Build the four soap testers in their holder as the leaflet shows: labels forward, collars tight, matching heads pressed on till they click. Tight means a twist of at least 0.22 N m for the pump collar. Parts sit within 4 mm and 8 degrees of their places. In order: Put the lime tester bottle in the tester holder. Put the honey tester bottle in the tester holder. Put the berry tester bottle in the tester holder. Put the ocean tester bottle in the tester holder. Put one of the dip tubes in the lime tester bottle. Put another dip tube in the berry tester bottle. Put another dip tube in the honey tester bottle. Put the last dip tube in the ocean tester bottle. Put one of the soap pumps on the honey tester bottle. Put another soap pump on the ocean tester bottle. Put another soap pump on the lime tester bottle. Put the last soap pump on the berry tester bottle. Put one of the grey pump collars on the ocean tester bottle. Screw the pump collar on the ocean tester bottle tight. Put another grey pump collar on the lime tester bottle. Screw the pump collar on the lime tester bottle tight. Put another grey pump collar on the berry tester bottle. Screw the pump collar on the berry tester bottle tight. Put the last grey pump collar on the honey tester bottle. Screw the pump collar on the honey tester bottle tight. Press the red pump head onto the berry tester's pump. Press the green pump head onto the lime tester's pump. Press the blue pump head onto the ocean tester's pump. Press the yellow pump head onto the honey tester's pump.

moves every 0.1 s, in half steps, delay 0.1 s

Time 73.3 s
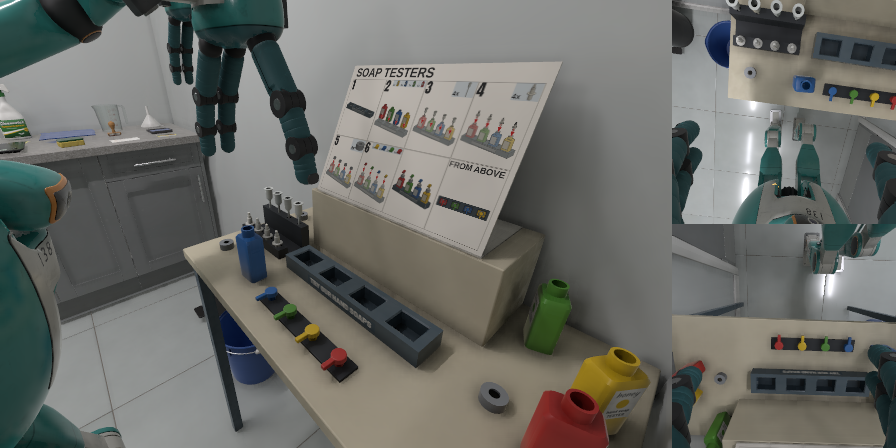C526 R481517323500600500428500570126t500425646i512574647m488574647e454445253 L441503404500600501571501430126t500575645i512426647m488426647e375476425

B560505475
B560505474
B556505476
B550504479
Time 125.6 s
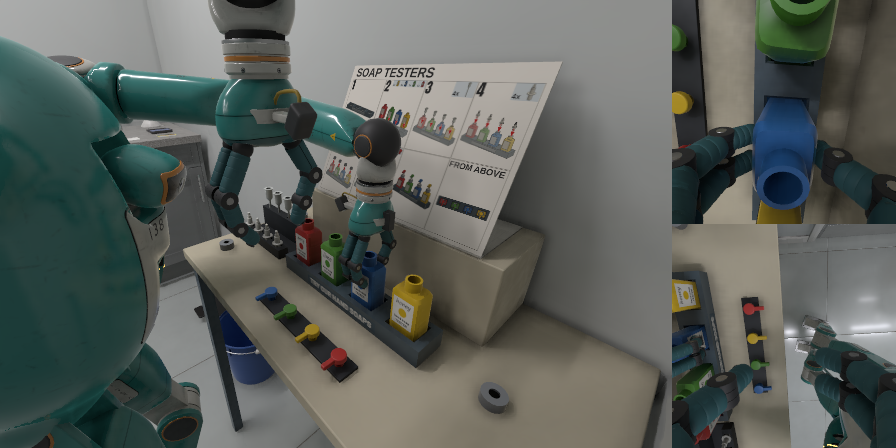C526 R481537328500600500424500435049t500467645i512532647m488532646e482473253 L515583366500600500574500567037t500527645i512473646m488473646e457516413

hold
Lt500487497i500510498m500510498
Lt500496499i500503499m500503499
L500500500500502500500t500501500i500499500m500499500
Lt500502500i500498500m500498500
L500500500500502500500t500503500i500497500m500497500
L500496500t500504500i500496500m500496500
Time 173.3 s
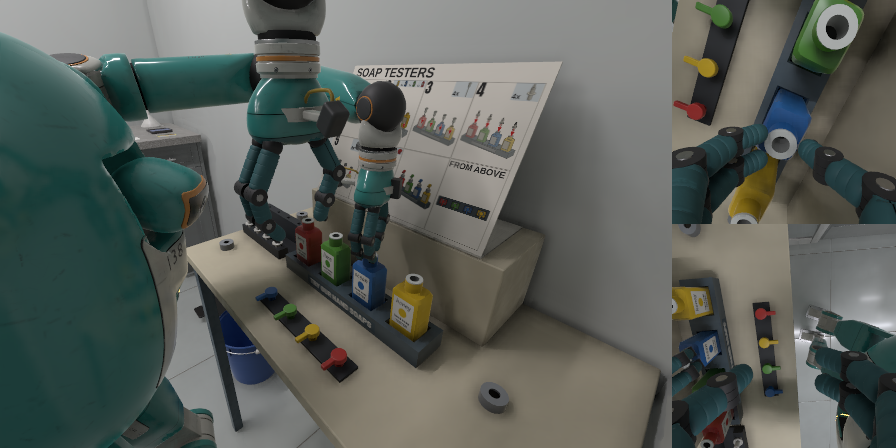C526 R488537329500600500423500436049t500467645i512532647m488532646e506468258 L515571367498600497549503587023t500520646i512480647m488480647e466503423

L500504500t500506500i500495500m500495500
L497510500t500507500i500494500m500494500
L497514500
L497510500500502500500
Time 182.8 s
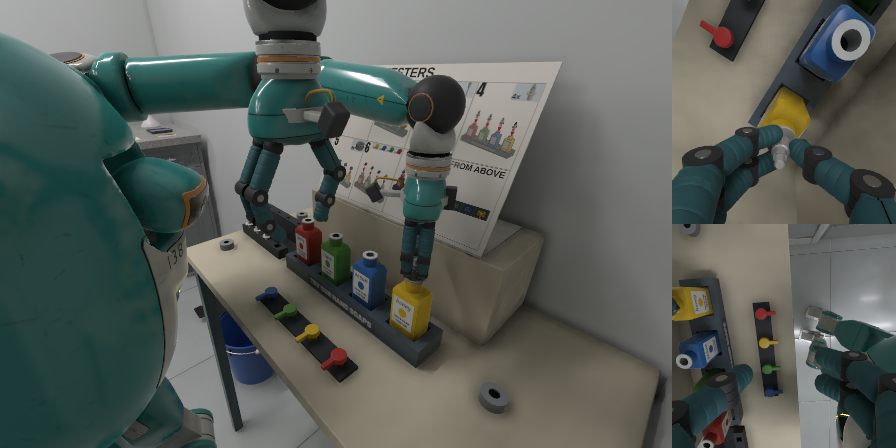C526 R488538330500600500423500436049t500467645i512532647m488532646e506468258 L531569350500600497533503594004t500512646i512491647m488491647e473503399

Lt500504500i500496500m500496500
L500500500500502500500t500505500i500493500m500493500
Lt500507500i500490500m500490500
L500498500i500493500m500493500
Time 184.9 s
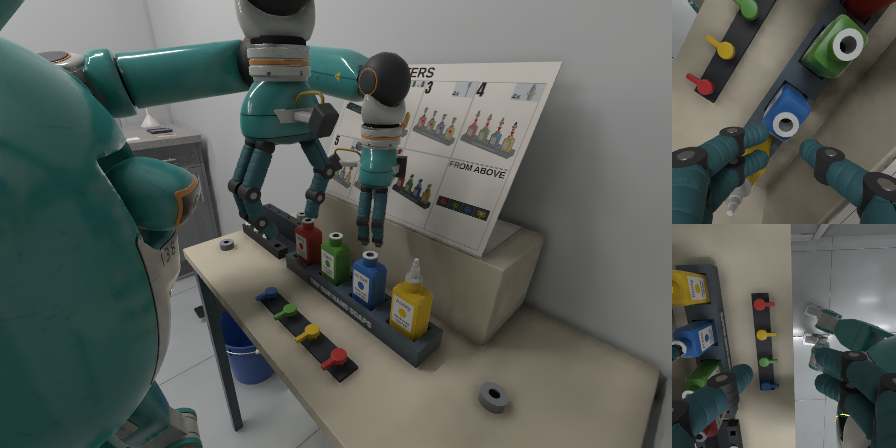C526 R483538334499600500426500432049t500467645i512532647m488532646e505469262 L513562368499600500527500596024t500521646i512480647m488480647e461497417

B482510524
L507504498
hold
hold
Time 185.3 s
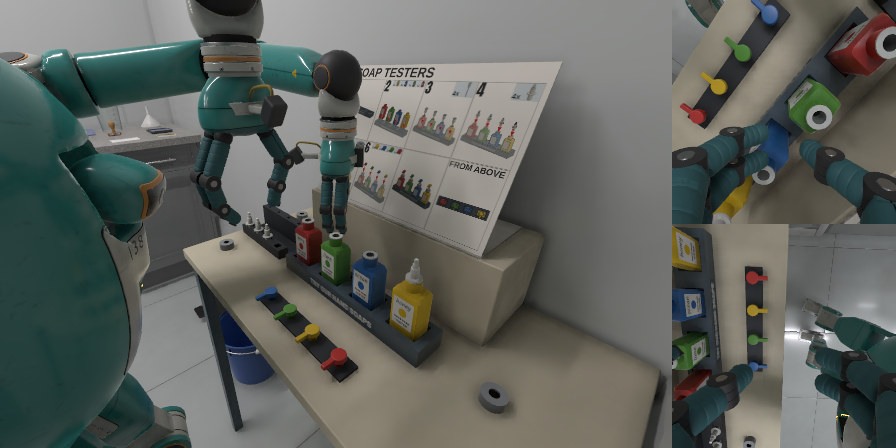C526 R473537340500600500431500428049t500467645i512532647m488532646e500468271 L501562375500600500521500598024t500521646i512480647m488480647e444497422

hold
hold
hold
hold
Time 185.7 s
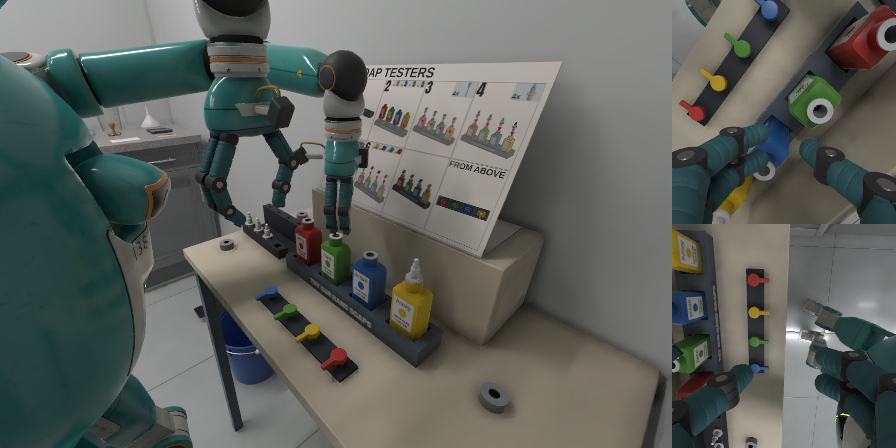C526 R474537339500600500431500428049t500467645i512532647m488532646e500468270 L502561375500600500521500598024t500521646i512480647m488480647e445496422

hold
hold
hold
L483498520
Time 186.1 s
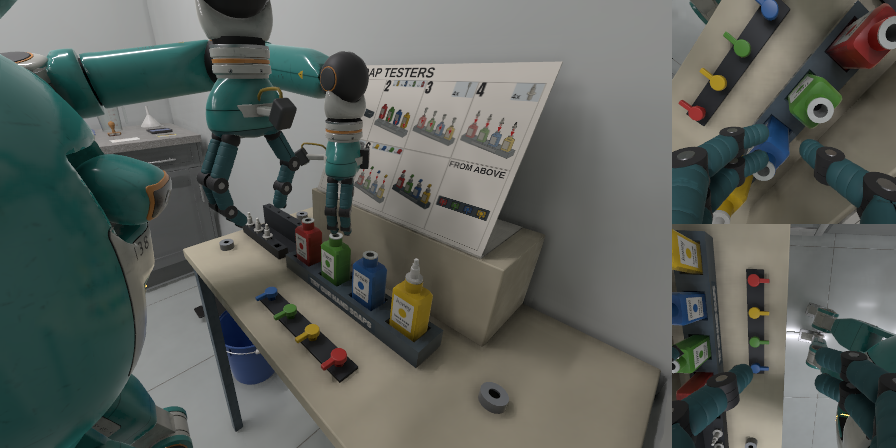C526 R474538339500600500431500428049t500467645i512532647m488532646e500468270 L502562375500600500521500598024t500521646i512480647m488480647e445497422

L465500541500498500500
L444508568
L425516586500498500500
L417520595500498500500
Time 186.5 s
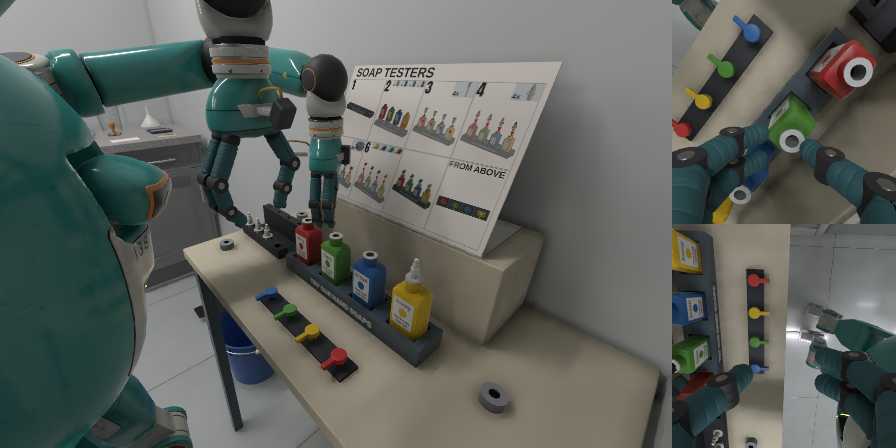C526 R474538339500600500431500428049t500467645i512532647m488532646e500468270 L493563386500600500520500598024t500521646i512480647m488480647e439496432

L416522594500498500500
L417524595502498501500
L417524595500496503500
L417526595
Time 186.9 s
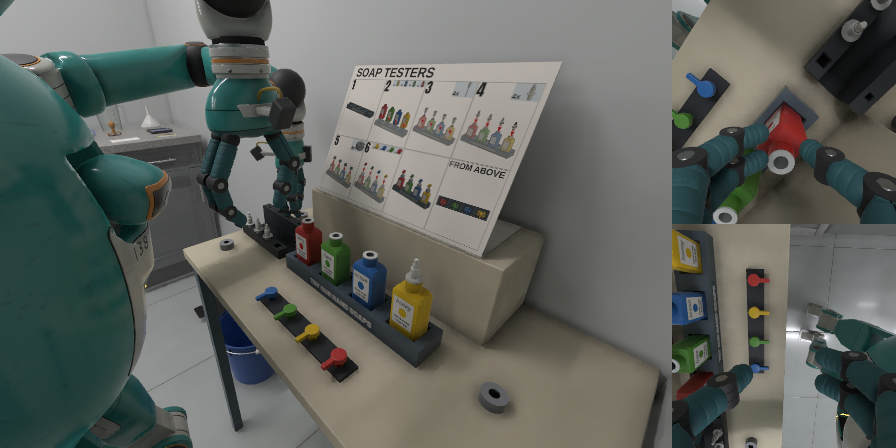C526 R474538339500600500431500428049t500467645i512532647m488532646e500468270 L475568407501600500519500598024t500521646i512480647m488480647e420497451

L417532592500498500500
L424546588500498500500e405506536
L434560575502496501500
L458560548
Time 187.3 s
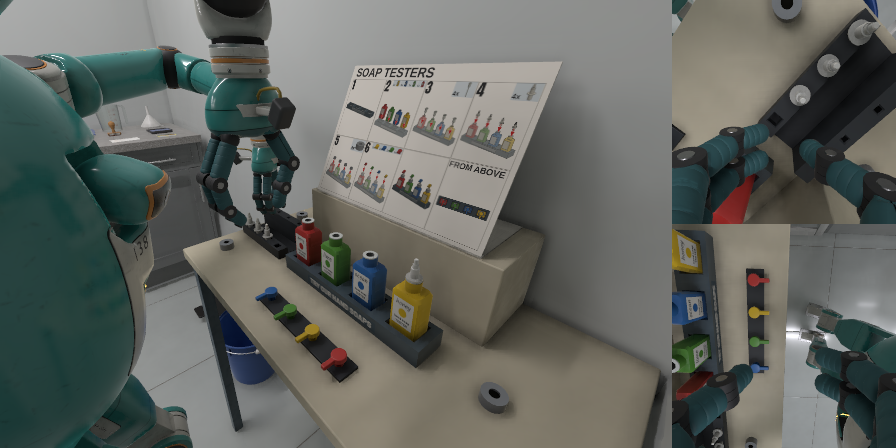C526 R474537339500600500431500428049t500467645i512532647m488532646e500468270 L457576426501600500516500599024t500521646i512480647m488480647e397498462

L482552521
L495530506
L499510502
hold
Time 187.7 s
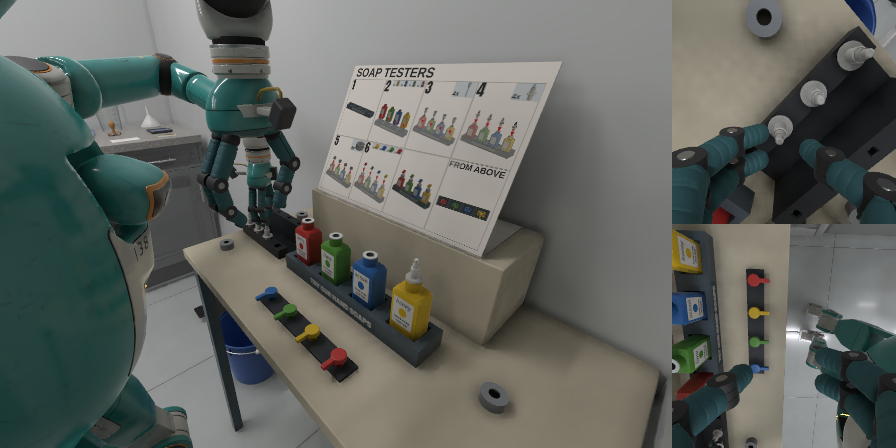C526 R474538339500600500431500428049t500467645i512532647m488532646e500469270 L453585431500600500516500599024t500521646i512480647m488480647e391502465

hold
L501510498
L503522497
L501530498
L500532500
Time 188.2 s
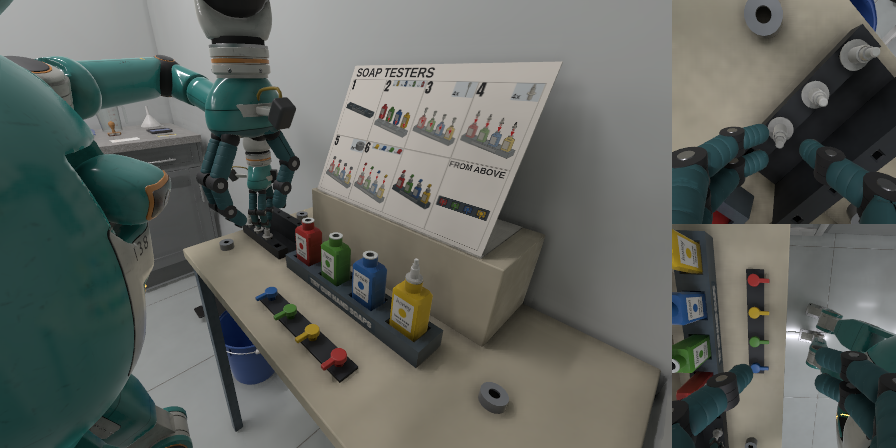C526 R474538339500600500431500428049t500467645i512532647m488532646e500468270 L453588431500600500516500599024t500521646i512480647m488480647e392503465

L500528500
L500520500
L500510500
hold
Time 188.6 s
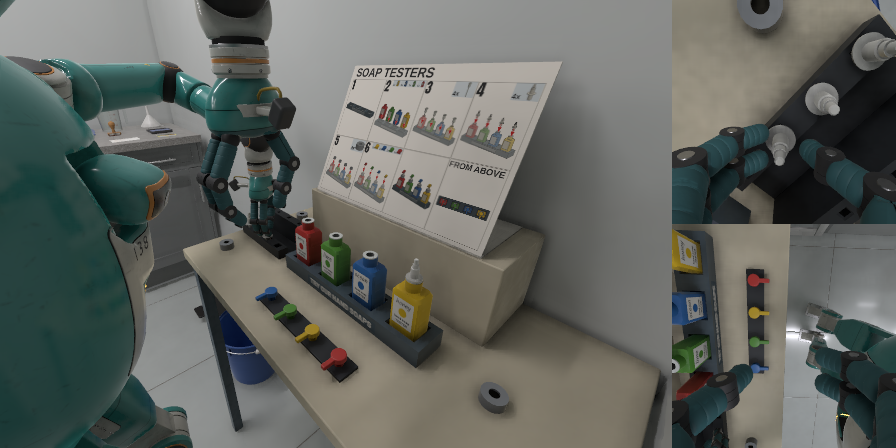C526 R474538339500600500431500428049t500467645i512532647m488532646e500468270 L453594431500600500516500599024t500521646i512480647m488480647e393507464

hold
Lt500495500i500506500m500505500
Lm500506500
Lt500495500i500507500
Lt500495500i500507499m500506500
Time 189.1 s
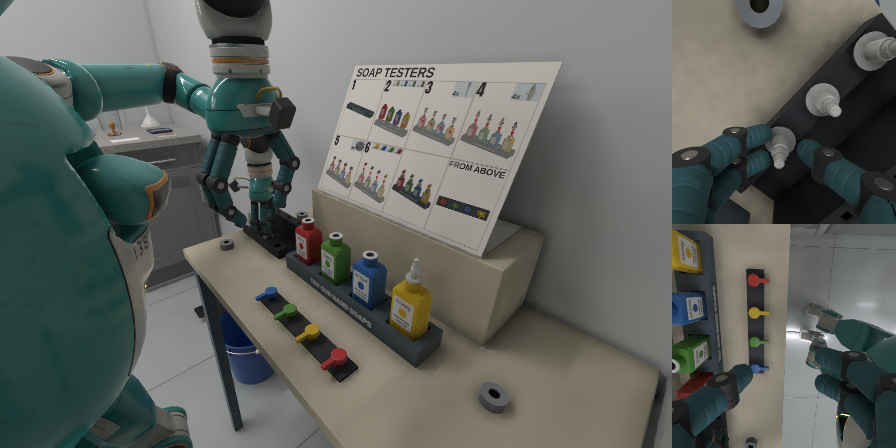C526 R474538339500600500431500428049t500467645i512532647m488532646e500468270 L453594431500600500516500599018t500518646i512483647m488483647e393507464

Lt500495500i500507499m500506500
Lt500495500i500506500m500506500
Lt500495500i500505500m500506500
Lt500499499i500501499m500502499
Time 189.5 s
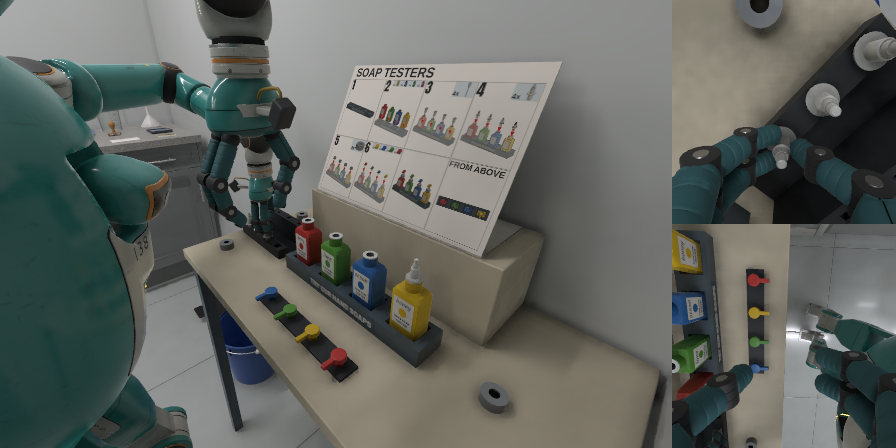C526 R474538339500600500431500428049t500467645i512532647m488532646e500468270 L453594431500600500516500599006t500513646i512491647m488489647e393507464

Lt500496498i500503498m500504498
L500502500t500495498i500503498
L500498500t500494498m500504498
L500476500i500503499
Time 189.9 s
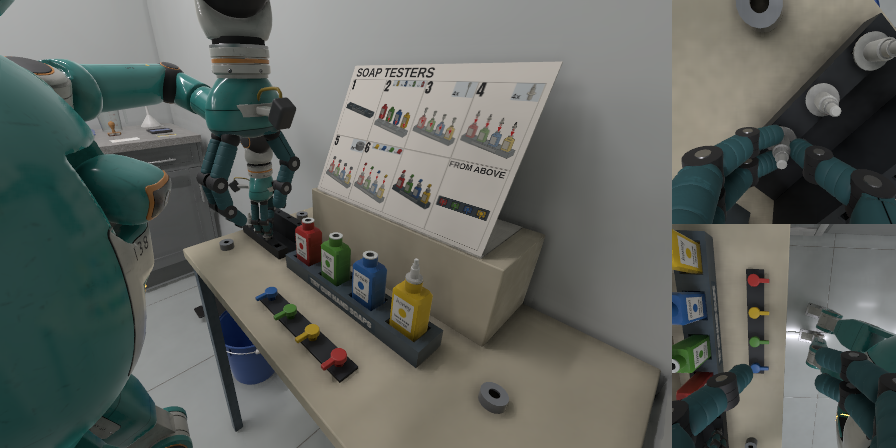C526 R474538339500600500431500428049t500467645i512532647m488532646e500468270 L453594431500600500516500599004t500512646i512491646m488491647e393507464

L503448497i500504499
L510422482e504458495
L522408463e522454490
L539418436499498502500e550466482
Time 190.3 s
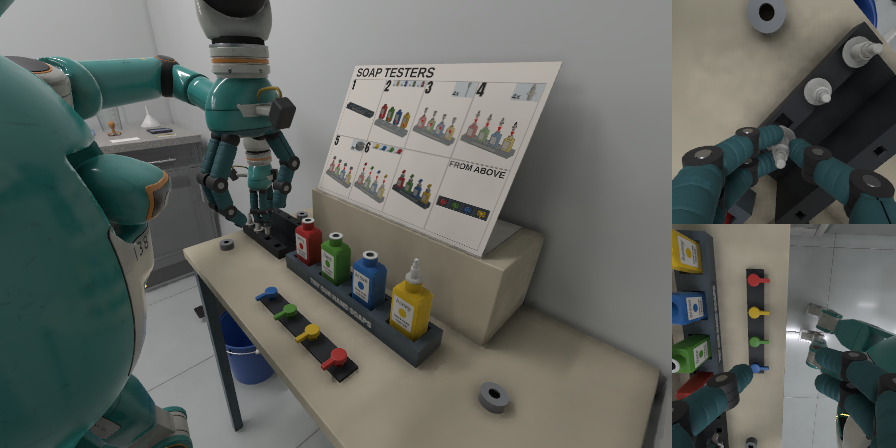C526 R474538339500600500431500428049t500467645i512532647m488532646e500468270 L454584429500600500516500599003t500511646i512491647m488491647e393502464

L555440413e582480470
L565458400e599488459
L568468397e603492449
L572472401
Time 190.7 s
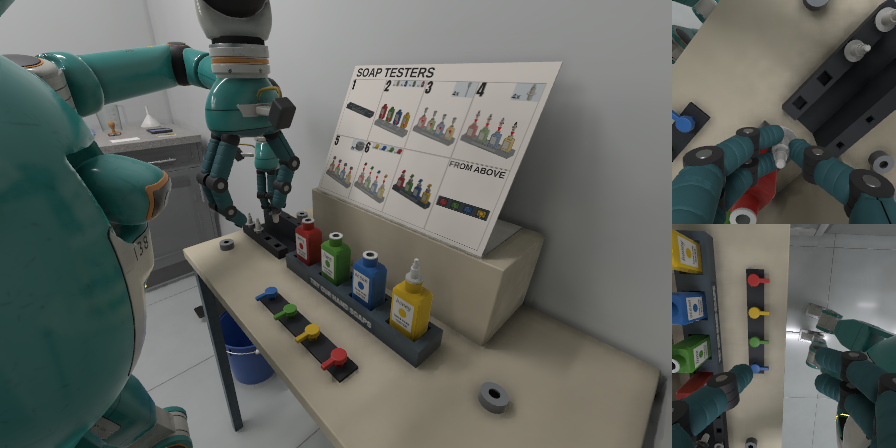C526 R474538339500600500431500428049t500467645i512532647m488532646e500468270 L463570415500600500515500599003t500511646i512492647m488491647e409496458

L579472407
L585474412
L591474417
L597474422
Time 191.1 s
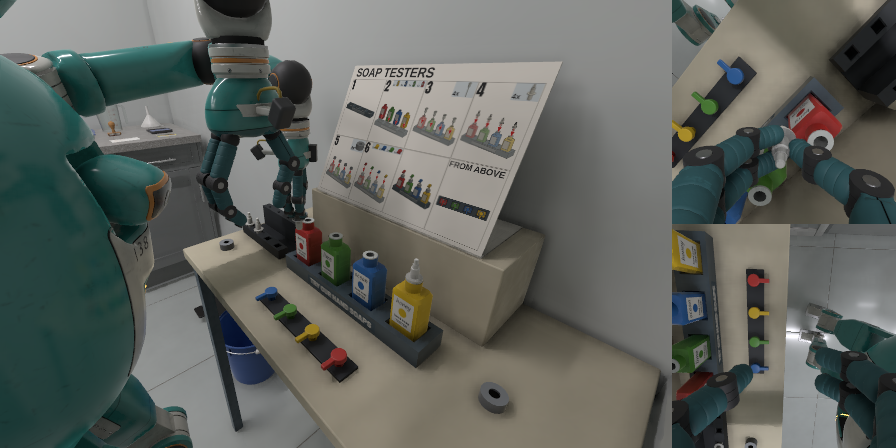C526 R474538339500600500431500428049t500467645i512532647m488532646e500468270 L482563391499600500515500599003t500511646i512492647m488491647e430495442

L600474428
L600480433
L595492439
L571510455
